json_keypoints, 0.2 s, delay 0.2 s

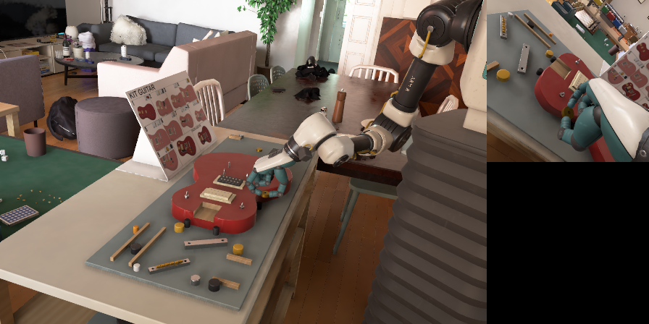R 334 -380 90, 0 0 -100, 63 -78 0, 8, tips 18 31 106, 18 63 108, 6 45 63, -10 42 57, -22 42 51. Base. Camera 1036 299 604, -62 -68 -40, -76 64 9
{"arm": {"points": [333.3, -379.4, 209.9, 324.9, -368.7, 89.8, 342.6, -390.7, 89.9], "thumb": [17.9, 30.5, 106.3], "index": [18.1, 62.7, 107.9], "middle": [6.2, 44.8, 63.1], "ring": [-10.5, 42.2, 56.5], "little": [-21.8, 41.8, 51.5]}, "base": [0.0, 0.0, 0.000]}

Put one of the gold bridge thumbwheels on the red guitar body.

{"arm": {"points": [334.5, -379.2, 209.6, 328.7, -371.7, 89.6, 341.2, -387.3, 89.7], "thumb": [18.2, 33.3, 105.0], "index": [18.8, 58.0, 106.0], "middle": [6.2, 44.8, 63.0], "ring": [-10.7, 42.5, 56.2], "little": [-21.1, 40.9, 52.1]}, "base": [60.0, -9.8, -0.207]}
